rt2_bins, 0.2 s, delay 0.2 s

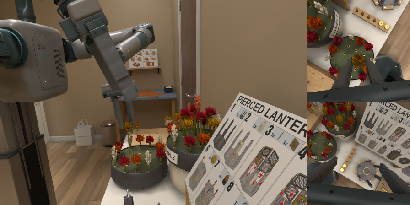R 514 -391 417, 34 16 -93, 43 -90 0, 128. L 448 -95 229, 15 -15 -98, -74 -67 -1, 38. Base. Camera 613 -780 475, -8 97 -23, 100 7 -5

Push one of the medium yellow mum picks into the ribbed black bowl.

0 128 128 128 128 128 128 0 128 128 128 128 128 128 191 128 128 128
